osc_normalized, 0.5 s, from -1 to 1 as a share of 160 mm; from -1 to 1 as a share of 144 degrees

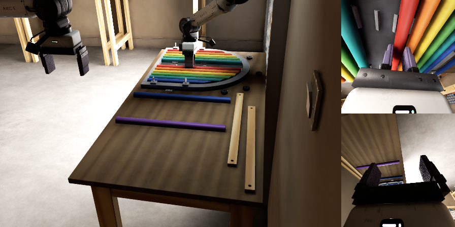R 443 73 298, 0 0 -100, 0 -100 0, 94. L -238 282 41, 15 0 -99, 99 0 15, 24. Base. Camera 1254 589 669, -83 -23 -50, -24 97 -6

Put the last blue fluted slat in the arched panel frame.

[0.000, 0.000, 0.000, 0.000, 0.000, 0.000, -1.00, 0.406, -0.068, 0.283, -0.001, 0.016, 0.000, 0.36, 0.000, 0.000, 0.000]
